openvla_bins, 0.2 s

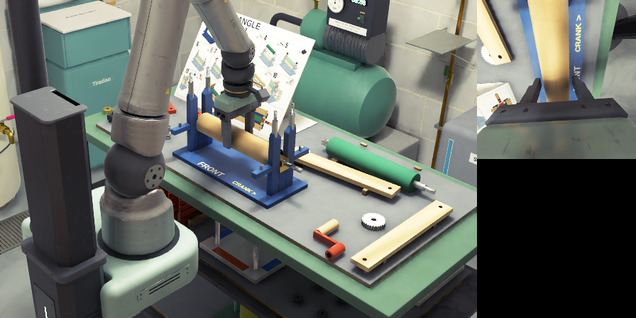R -1 -51 1703, 0 86 51, -72 36 -60, 62. Base. Camera 904, 2 -87 -50

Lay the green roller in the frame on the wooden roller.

130 116 120 128 128 128 151 128 128 128
